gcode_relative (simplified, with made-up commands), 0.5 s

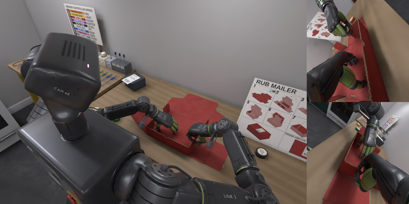R 461 -126 47, 1 14 -99, 7 99 14, 0, tips 18 37 106, 19 51 108, 7 44 63, -10 42 56, -22 42 51. L 468 38 17, 20 7 -98, -33 95 0, 68, tips 14 -7 124, 19 -93 125, 4 -87 125, -12 -88 122, -28 -90 109. Base. Camera -103 -349 797, 60 49 -64, 59 -80 -6

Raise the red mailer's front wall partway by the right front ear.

T1 G91 G1 X0.7 Y-0.3 Z-0.3
T1 M100 (thumb) -1.5 -14.9 6.6
T1 M100 (index) -2.9 13.1 8.5
T1 M100 (ring) -0.3 -0.7 0.0
T2 G91 G1 X0.0 Y0.0 Z0.0 A0.0 B0.0 C0.0 S67.4
T2 M100 (thumb) 0.1 1.5 -0.1
